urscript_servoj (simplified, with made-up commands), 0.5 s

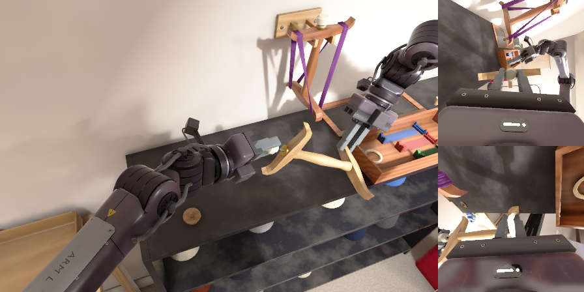R joints 118 53 -125 95 -60 46 -27, 483 -197 1126, -18 53 -83, -30 -83 -47, 14. L joints 72 68 -78 122 -20 17 142, 478 27 1216, 25 -92 -29, -30 -36 88, 28. Torso joints 848. Base. Camera 130 251 1661, 64 -21 -74, -33 -94 -2
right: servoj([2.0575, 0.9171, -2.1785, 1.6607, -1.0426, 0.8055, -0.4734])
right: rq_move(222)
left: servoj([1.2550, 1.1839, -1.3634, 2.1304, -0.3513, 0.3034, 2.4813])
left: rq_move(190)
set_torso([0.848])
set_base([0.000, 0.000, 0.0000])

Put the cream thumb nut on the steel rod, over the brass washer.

right: servoj([2.0565, 0.9196, -2.1778, 1.6595, -1.0412, 0.8106, -0.4749])
right: rq_move(255)
left: servoj([1.2431, 1.1573, -1.3690, 2.1295, -0.3443, 0.2742, 2.4731])
left: rq_move(255)
set_base([0.000, 0.000, 0.0004])
